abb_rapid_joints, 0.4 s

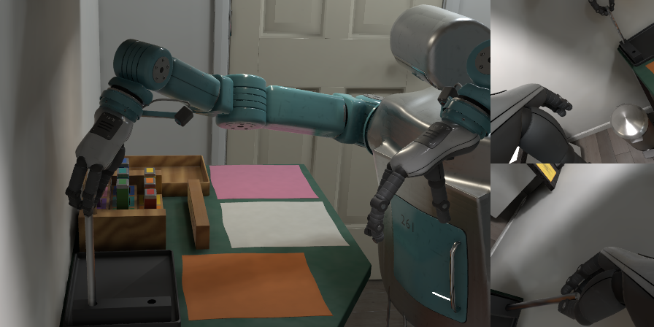R joints 117 6 -65 41 70 -74 -17, 757 -86 1007, 19 -20 -96, 72 70 0, 2, tips 15 37 124, 22 58 125, 4 51 124. L joints 147 62 -80 134 99 -98 73, 418 221 1043, 0 0 -100, -100 0 0, 96, tips 15 12 123, 21 -106 124, 4 -106 125. Torso joints 135. Base. Camera 1034 893 1416, -45 -83 -32, -88 47 4
T_ROB_R: MoveAbsJ [117.1,6.4,-65.2,40.6,70.0,-74.4,-16.6], vmax, fine, tool0;
T_ROB_R: g_MoveTo 2.2;
T_ROB_R: Set_thumb [14.7,37.1,123.6];
T_ROB_R: Set_index [21.7,57.6,125.3];
T_ROB_R: Set_middle [4.1,51.0,123.6];
T_ROB_L: MoveAbsJ [147.3,61.6,-80.4,134.3,99.4,-97.6,73.5], vmax, fine, tool0;
T_ROB_L: g_MoveTo 96.0;
T_ROB_L: Set_thumb [15.2,12.0,123.1];
T_ROB_L: Set_index [21.2,-105.7,124.2];
T_ROB_L: Set_middle [4.1,-106.2,125.3];
Set_torso [135.0];
Set_base [0.0,0.0,0.0];

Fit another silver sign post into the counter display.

T_ROB_R: MoveAbsJ [120.7,8.4,-63.3,42.3,70.9,-79.3,-16.7], vmax, fine, tool0;
T_ROB_R: g_MoveTo 0.0;
T_ROB_R: Set_thumb [17.1,49.1,119.5];
T_ROB_R: Set_index [20.6,47.3,121.4];
T_ROB_R: Set_middle [4.2,49.2,123.1];
T_ROB_L: MoveAbsJ [147.3,61.5,-80.4,134.3,99.4,-97.6,73.5], vmax, fine, tool0;
